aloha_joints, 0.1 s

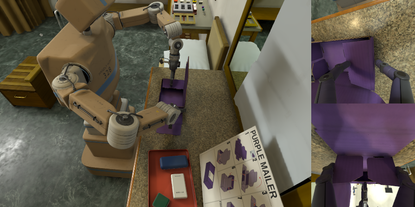R joints 95 39 -112 95 -28 22 -24, 442 -102 33, 3 72 -69, -100 5 0, 126, tips 0 -75 145, 0 84 140. L joints 105 14 -101 83 -71 17 66, 439 87 68, -1 -23 -97, 11 97 -23, 62, tips 0 39 146, 0 -40 147. Torso joints 376. Base. Camera 411 -737 785, -6 66 -75, 100 9 0
[1.841, 0.244, -1.760, 1.455, -1.234, 0.300, 1.150, 0.49, 0.000, 0.039, 0.146, 0.000, -0.040, 0.147, 1.656, 0.685, -1.949, 1.652, -0.488, 0.380, -0.422, 1.00, 0.000, -0.075, 0.145, 0.000, 0.084, 0.140, 0.376, 0.000, 0.000, 0.000]

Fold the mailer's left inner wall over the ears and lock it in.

[1.865, 0.159, -1.822, 1.413, -1.244, 0.313, 0.975, 0.49, 0.000, 0.038, 0.146, 0.000, -0.040, 0.147, 1.655, 0.683, -1.949, 1.651, -0.489, 0.379, -0.421, 1.00, 0.000, -0.070, 0.147, 0.000, 0.076, 0.144, 0.376, 0.000, 0.000, 0.000]
